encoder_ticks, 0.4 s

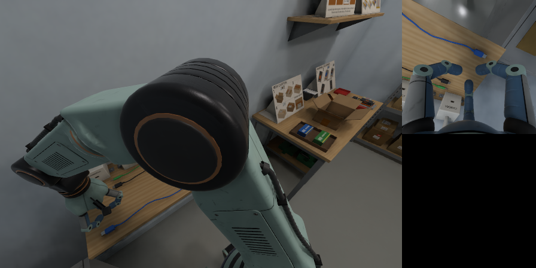R joints -39 18 98 -7 58 -42, 370 301 97, -1 -1 -100, 9 100 -1, 28, tips 0 -22 132, 19 11 132, -19 11 132. Torso joints 268. Base. Head -36 42. Camera 41 162 594, 60 -43 -67, -58 -81 0
1601,2257,3167,1973,2705,1569,28,0,-22,132,19,11,132,-19,11,132,268,0,0,2048,1641,2527

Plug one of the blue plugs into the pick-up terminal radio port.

1596,2269,3154,1974,2704,1577,28,0,-22,132,19,11,132,-19,11,132,268,0,0,2048,1641,2527
